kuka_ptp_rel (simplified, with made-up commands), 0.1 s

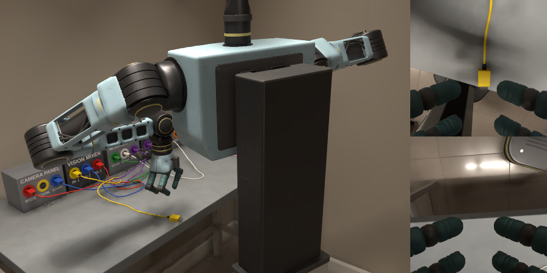R joints 32 95 -55 127 80 -69 -69, 327 -366 143, 0 0 -100, -25 97 0, 24, tips 19 -20 109, 19 20 109, -19 20 109, -19 -20 109. L joints 51 45 -87 133 53 -91 -147, 274 108 93, 0 0 -100, 59 -81 0, 28, tips 19 22 109, 19 -22 109, -19 -23 109, -19 22 109. Torso joints 834. Base. Camera -697 551 641, 81 -49 -33, -53 -85 -4

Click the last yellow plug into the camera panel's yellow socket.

R: PTP_REL {A1 0.02, A2 0.12, A3 0.02, A4 0.34, A5 -0.09, A6 -0.03, A7 0.28}
R: GRIP(24.6)
L: PTP_REL {A1 -0.06, A2 0.28, A3 -0.03, A4 0.26, A5 -0.11, A6 0.10, A7 0.00}
L: GRIP(28.2)
SET_base({forward 0.5, left -0.6, turn_left 0.04})
